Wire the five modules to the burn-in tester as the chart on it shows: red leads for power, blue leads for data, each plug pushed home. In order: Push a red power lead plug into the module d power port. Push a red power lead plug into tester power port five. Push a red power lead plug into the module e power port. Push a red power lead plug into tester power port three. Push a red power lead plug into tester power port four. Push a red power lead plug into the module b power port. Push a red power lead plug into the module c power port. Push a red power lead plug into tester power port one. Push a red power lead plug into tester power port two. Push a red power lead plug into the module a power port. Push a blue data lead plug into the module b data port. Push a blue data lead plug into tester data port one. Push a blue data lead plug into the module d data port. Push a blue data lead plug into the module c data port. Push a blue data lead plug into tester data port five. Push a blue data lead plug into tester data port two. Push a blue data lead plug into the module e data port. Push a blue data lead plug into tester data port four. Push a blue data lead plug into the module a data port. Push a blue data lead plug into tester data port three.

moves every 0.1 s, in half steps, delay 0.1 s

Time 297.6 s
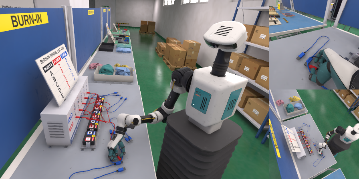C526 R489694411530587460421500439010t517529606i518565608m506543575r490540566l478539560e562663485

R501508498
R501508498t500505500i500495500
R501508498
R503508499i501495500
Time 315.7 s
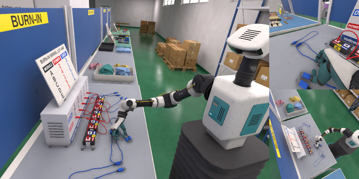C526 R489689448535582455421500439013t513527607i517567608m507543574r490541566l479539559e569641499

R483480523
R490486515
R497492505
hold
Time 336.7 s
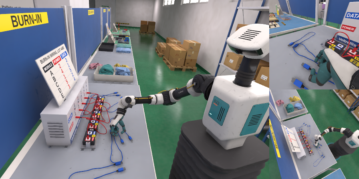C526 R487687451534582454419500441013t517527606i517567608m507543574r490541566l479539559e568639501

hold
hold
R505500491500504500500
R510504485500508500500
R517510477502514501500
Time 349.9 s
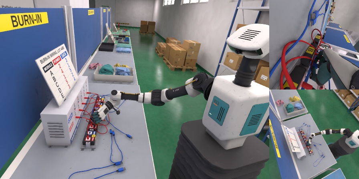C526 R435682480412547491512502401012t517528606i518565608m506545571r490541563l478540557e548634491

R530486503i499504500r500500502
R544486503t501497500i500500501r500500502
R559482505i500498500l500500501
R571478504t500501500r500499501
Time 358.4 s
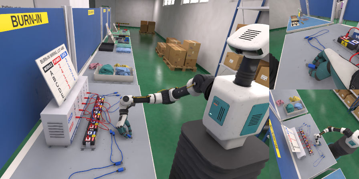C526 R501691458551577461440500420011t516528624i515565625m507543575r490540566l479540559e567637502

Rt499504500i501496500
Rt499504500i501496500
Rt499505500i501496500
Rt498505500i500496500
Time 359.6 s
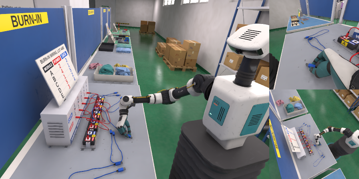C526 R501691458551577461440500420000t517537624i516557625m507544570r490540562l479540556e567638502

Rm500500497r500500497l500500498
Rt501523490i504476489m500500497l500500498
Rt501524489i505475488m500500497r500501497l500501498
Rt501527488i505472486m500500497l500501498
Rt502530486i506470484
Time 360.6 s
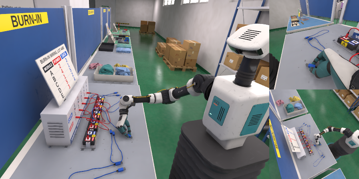C526 R501690458551577461440500420000t517537624i516557625m507545563r490542556l478542551e567637503

R495436497t500514495i502485494r499501499
R488426498499502497500
R474420497498512487500
R462424498496526477500
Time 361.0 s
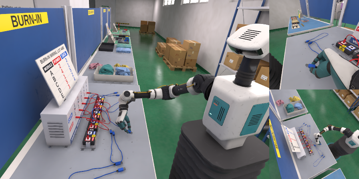C526 R500678458552576461439500421001t516536624i516557625m507546562r490543555l478542550e565629508

R456428497497536469500
R454432497496540466500
R452434496495544463500
R451438498494546460500
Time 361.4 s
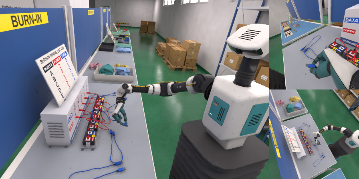C526 R491663457555564446423513438001t516536624i516557625m507546562r490543555l478542550e561625509

R453440499494546460500
R453442499494546460500
R453444499494546460500
R453444499495546459500
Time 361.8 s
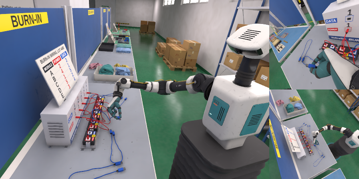C526 R482653457551549429414531459001t516536624i516557625m507546562r490543555l478542550e559623509

R454446500495548459500
R458448502495548459500t502514495
R461452504494548460500
R465454506494546460500
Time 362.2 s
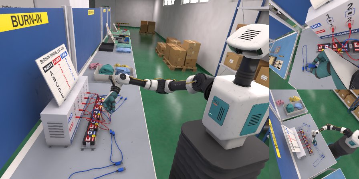C526 R471641457535532412419557488001t516536624i516557625m507546562r490543555l478542550e556620509

R474464506494542465500
R482472504496534470500
R491484504498524478500
R496488503499516486500
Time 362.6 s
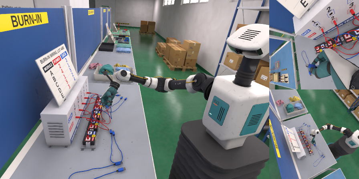C526 R465635458517523404433574506001t516536624i516557625m507546562r490543555l478542550e555618510

R502494501499510493500
R503496499499504497500
hold
hold
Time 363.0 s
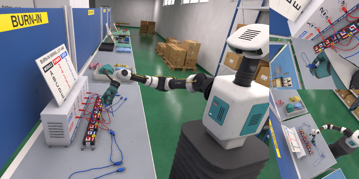C526 R464634458512522403437577510001t516536624i516557625m507546562r490543555l478542550e556617510

hold
hold
B506499500
B517497500
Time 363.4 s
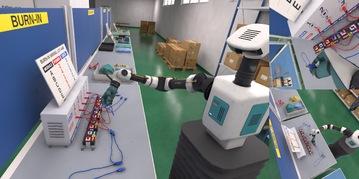C526 R464634458512522403437577509001t516536624i516557625m507546562r490543555l478542550e556617510

B526494500
B530493500
B526494500
Rt503514496 B516497500
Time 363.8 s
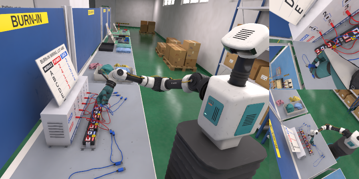C526 R453635457512522403437577509001t516536624i516557625m507546562r490543555l478542550e544617509

hold
hold
hold
hold
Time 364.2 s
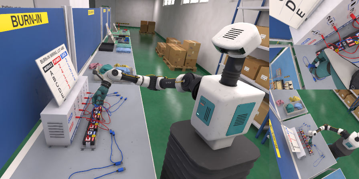C526 R452634457512522403437577509001t517535625i516557625m507546562r490543555l478542550e543616510

hold
hold
hold
hold
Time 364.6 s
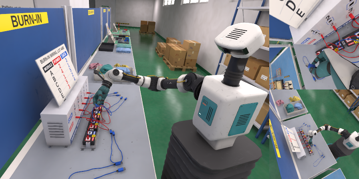C526 R451634457512522403437577509001t517535625i516557625m507546562r490543555l478542550e543617509

hold
hold
hold
hold
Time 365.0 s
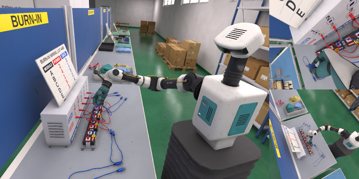C526 R451634457512522403437577509001t517535625i516557625m507546562r490543555l478542550e543617509

hold
hold
hold
hold
R501496498497506496500
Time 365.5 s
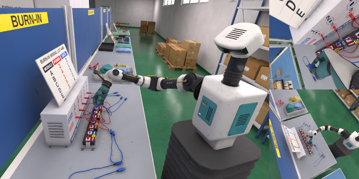C526 R451634457512522403437577509001t517535625i516557625m507546562r490543555l478542550e543617509

R497496501493512492500
R493500505490522485500
R487504511486530479500
R481510517483538473500t501515495
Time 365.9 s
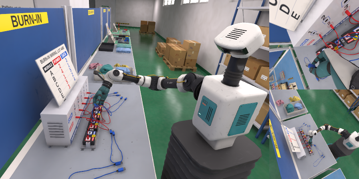C526 R449635458501515401446583512001t517535625i516557625m507546562r490543555l478542550e544616510

R475516521479542468500
R471522523478546465500
R470528522478546465500
R467530523479546468500
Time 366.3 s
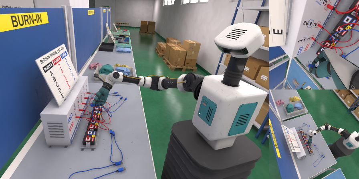C526 R442639463474504404470595512001t517535625i516557625m507546562r490543555l478542550e545617510

R466532520479544468500t500515495i503486495
R463534518480542471500
R460534515483536473500
R460532510486530479500
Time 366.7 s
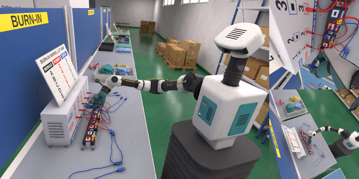C526 R435645467451499413490599505001t516536624i517557625m507546562r490543555l478542550e544622507

R461526504490522485500
R468518501495512493500
R478508499
R489502499
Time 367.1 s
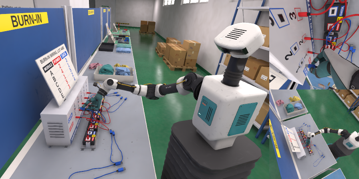C526 R426650468440499420500600499001t515536624i518557625m507546562r490543555l478542550e538628498

hold
hold
hold
hold
R497496496498500492500
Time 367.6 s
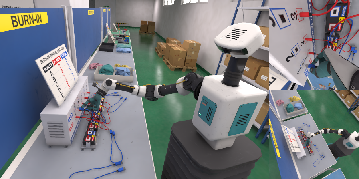C526 R426651468440499420499600500001t515536624i518557625m507546562r490543555l478542550e537629497

R493496496495500484500
R492494493494500478500
R494494494494500481500
R497494496496500486500
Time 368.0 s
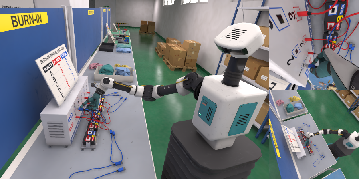C526 R424651468440503420510599496001t515536624i518557625m507546562r490543555l478542550e533628494

hold
hold
hold
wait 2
R499496497
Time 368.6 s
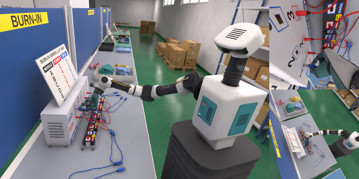C526 R424651468440505420514599495001t515536624i518557625m507546562r490543555l478542550e530627491

R495496497499498502500
R493496496
R492496498
R494496499
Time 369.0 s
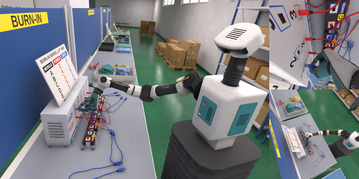C526 R422651467441504419514599495001t515536624i518557625m507546562r490543555l478542550e528626489

R495496497
hold
Rt502517494i501483494
Rt502520493i502480492
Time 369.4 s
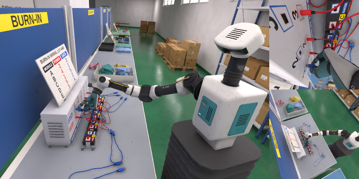C526 R421651468441504419514599495000t515536624i517558626m507546562r490543555l478542550e527626488

Rt503523491i503477490
Rt503520492i503480491
R501494498t503522491i502477490
Rt504525489i504474488
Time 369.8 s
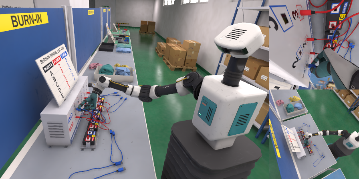C526 R421651468441504419514599495000t514537624i517558626m507546562r490543555l478542550e527626488

Rt504528487i504471485
Rt505531485i506469483
Rt504523490i505476489
Rt504525489i505474487
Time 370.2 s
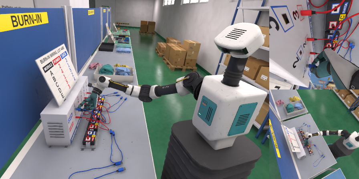C526 R421651468441504419514599495000t514537624i516557626m507546562r490543555l478542550e527626488

R499496497t504523490i505476489
R495494497t504526488i505473487
R492494498t505529487i506471485
R490492497t505531485i506469483
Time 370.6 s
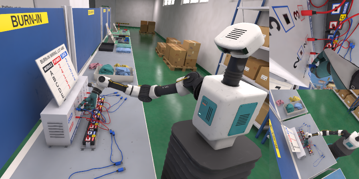C526 R420651468441504419514599495000t513537624i516558626m507546562r490543555l478542550e526625487

R491492495i506468483
hold
hold
R495492497
R493492496
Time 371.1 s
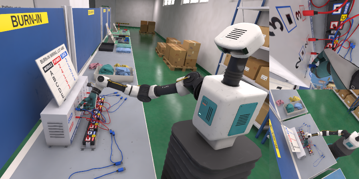C526 R420651468441504419514599495000t513538624i516558626m507546562r490543555l478542550e524625486

R491492495
R489492494
hold
hold
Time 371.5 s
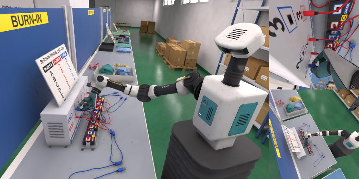C526 R419651468441505419515599495000t512538623i516558626m507546562r490543555l478542550e523624485

hold
R488490493
R484490491
hold
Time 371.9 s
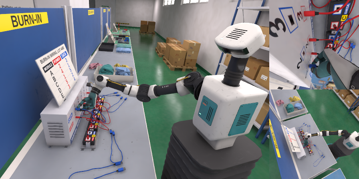C526 R419651468441505419515599495000t511539623i516558626m507546562r490543555l478542550e522623484

R487490491
hold
hold
R485490490
R483488489
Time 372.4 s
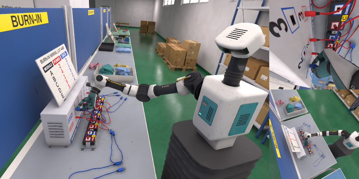C526 R418651468441505419515599495000t511539623i516559626m507546562r490543555l478542550e522623484

R483488489
hold
hold
hold
R491492491
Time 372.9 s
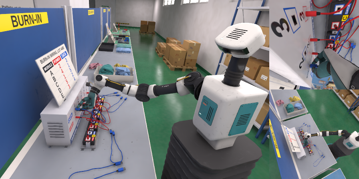C526 R418650468441505419515599495000t509540622i516559626m507546562r490543555l478542550e521623483

R497492494
R500494496
R504496497t508527487i506467483l500500501
Rt507518493i504476489m500499503r500499502
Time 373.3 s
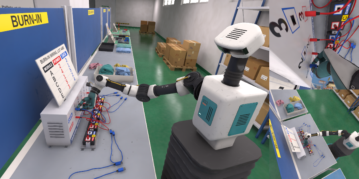C526 R418650468441504419514599495000t511540623i516559626m507546562r490543555l478542550e523624485

Rt505500500i501495497r500499504l501498505
R502494496t504487501i499508499m499499510r500498508l501498507
Rt504485502i498510500m499499505r500499505l501498506
Rt502486501i498510500m500500503
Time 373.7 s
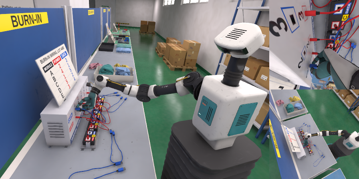C526 R418650468441504419514599495010t515529624i516565625m506544570r490541562l478539557e523624485

Rt500494500i499505500m500500502r500500502l500500502
Rt500499500i500501500
Rt500501500i500499500r500500502
Rm500500502r500500502l501500501
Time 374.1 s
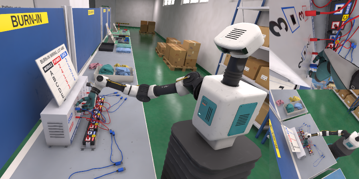C526 R418650468441504419514599495018t515524624i515570625m506544572r490541565l478539559e523624485

Rt500501500
R506498497502502508500m500500502r500499501
R509500496507502515500
R512500495509500521500
R513498493507500520500
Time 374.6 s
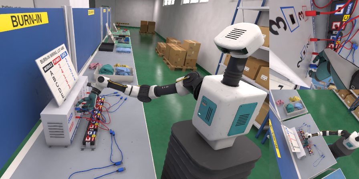C526 R419651468440503420509600497017t515525624i515569625m506543574r490540566l479539560e526626487

R510498494504500514500
hold
hold
hold
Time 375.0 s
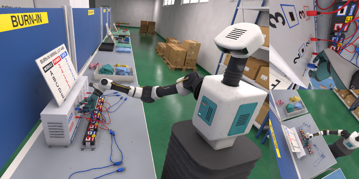C526 R420651467440500420499600500017t515525624i515569625m506543574r490540566l479539560e531629490

Rt500505500i500496500
hold
Ri500495500
Rt500504500i500495500
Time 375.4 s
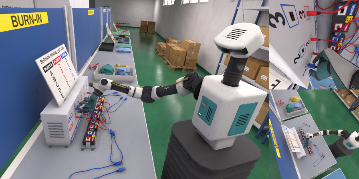C526 R420651467440500420500600500011t515529624i515566625m506543574r490540566l479539560e531629490

Rt500504500i500495500
Rt500504500i501495500
Rt500504500i501495500
Rt500504500i501495500
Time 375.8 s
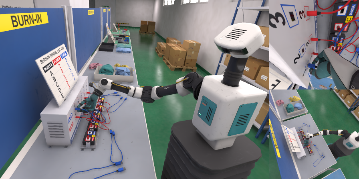C526 R420651467440500420500600500003t515534624i516560626m506544574r490540566l479539560e531629490

Rt500504500i499500500
Rt500505498i500494498
Rt501518494i503481493m500500497r500501498l500500498
Rt503528487i506471486r500500497
Rt504531485i507468483m500500497r500500497l501500497
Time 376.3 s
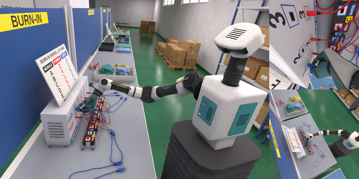C526 R420651467440500420500600500000t515536624i516557625m506544572r490540564l479539558e531629490

Ri506469484m500500497r500500497
Rm500500497r500500497l501501497
Rm500500497r500500497
Rm500500497r500500497l500500498
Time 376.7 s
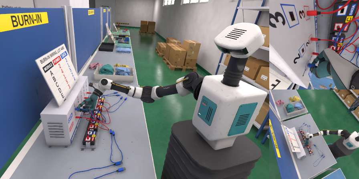C526 R420651467440500420500600500000t515537624i516558625m506544569r490540561l479540555e531629490

Rm500500497r500501497l500500498
hold
Rm500500497r500501498l500501498
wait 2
R499496497i506468483m500501498r500501499l500501499
R495494497
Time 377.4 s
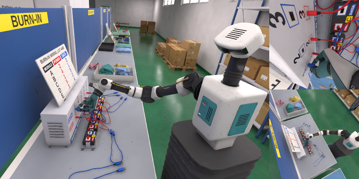C526 R420651467440500420500600500000t515537624i516558625m507544564r490541557l478541552e531629490

R490494497
R489494496r499501499
hold
hold
